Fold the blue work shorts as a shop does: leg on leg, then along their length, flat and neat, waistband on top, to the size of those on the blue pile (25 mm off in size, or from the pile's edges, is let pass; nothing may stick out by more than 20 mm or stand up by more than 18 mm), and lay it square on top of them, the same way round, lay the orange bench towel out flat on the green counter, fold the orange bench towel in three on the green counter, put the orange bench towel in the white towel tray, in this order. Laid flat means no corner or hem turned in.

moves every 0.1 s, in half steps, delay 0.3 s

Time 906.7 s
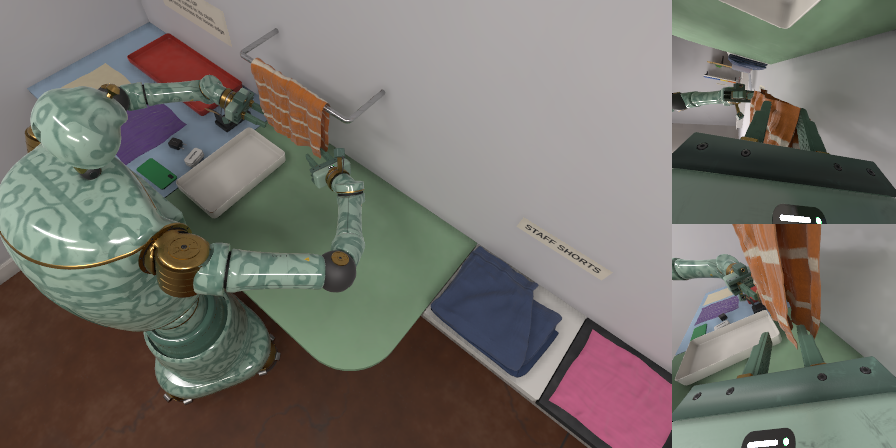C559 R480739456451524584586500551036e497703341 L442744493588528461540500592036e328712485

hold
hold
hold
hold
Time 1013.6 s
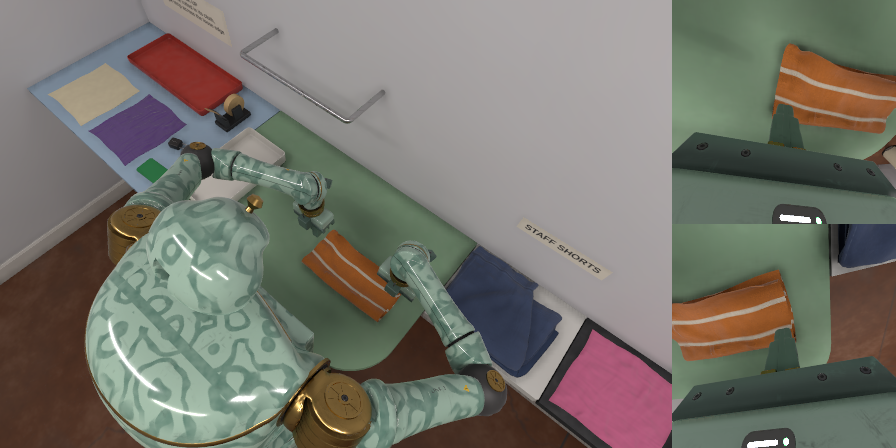C559 R536760351496600504575506434000e565702280 L484759394505600495575493434000e410698415

R505534513
R509534514
R511532515
R509530517
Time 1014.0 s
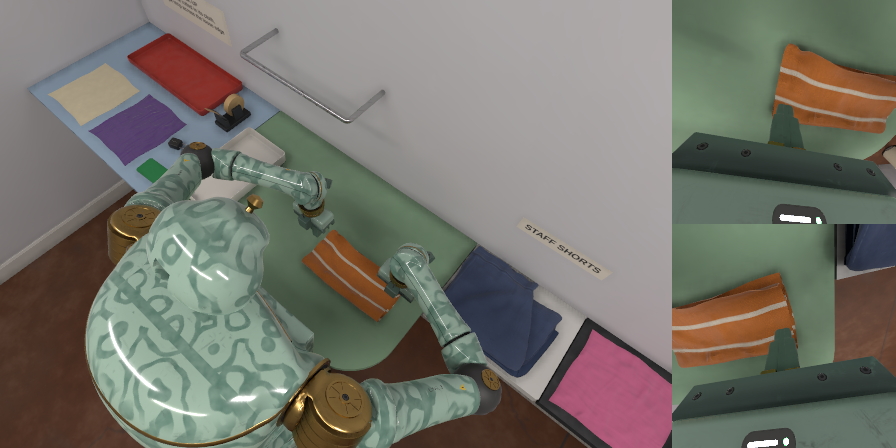C559 R537766352496600504575506434000e563705282 L484759394505600495575493434000e410698415

R509532517
R511532518
R514528518
R517520520
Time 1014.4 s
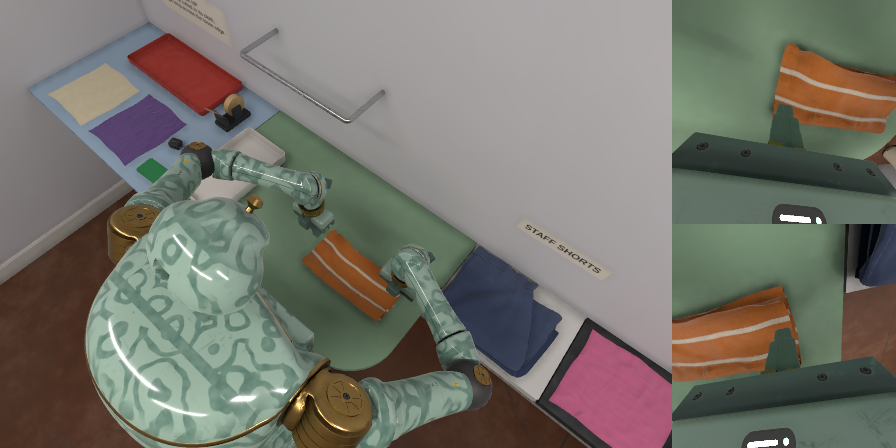C559 R539773356495600504575506434000e560709284 L484759394505600495575493434000e410698415

R520514523
R518506525501500501500
R518502522
R516498518
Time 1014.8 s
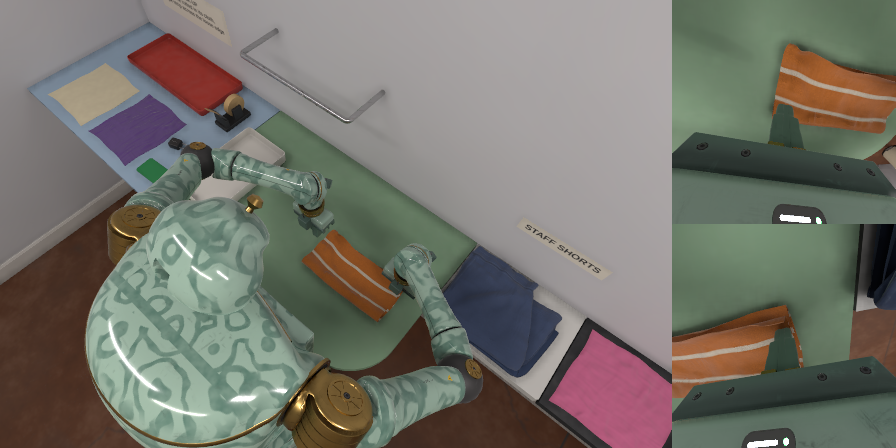C559 R543779360496600504575506434000e557710288 L484759394505600495575493434000e410698415

R512498511
R506498505
hold
hold
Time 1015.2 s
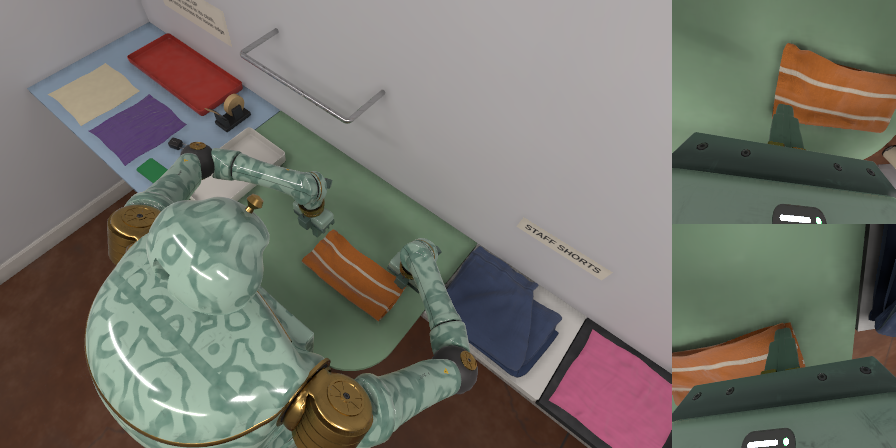C559 R546780365495600504575507434000e556710291 L484759394505600495575493434000e410698415

hold
R499502501
R500504503
hold
R501502501
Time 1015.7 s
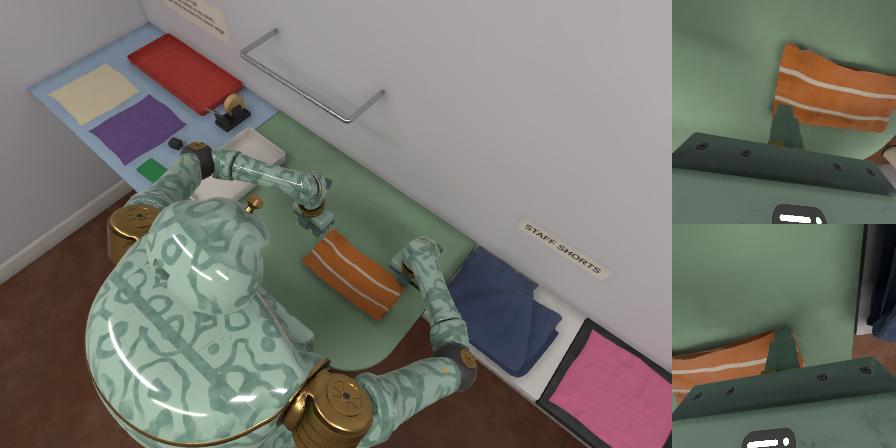C559 R547780365495600504575507434000e556710292 L484759394505600495575493434000e410698415

R501504501
R501504501
hold
hold
